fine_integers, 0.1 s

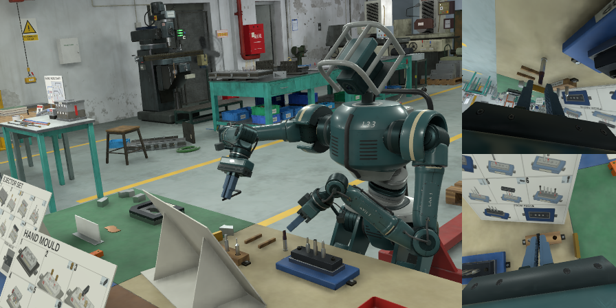R 494 -226 206, 56 5 -83, 7 -100 -1, 5. L 354 -77 90, 23 -68 -70, 95 32 0, 24. Base. Camera 1513 945 703, -65 -72 -23, -73 68 -9
49421,-22625,20645,-29752,-1066,-9172,532,35363,-7710,8974,14150,19701,-5988,2434,0,0,0

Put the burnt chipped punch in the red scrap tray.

49379,-22605,20619,-29750,-1067,-9165,32,36113,-8856,7772,14144,19661,-5947,2434,-4,2,0
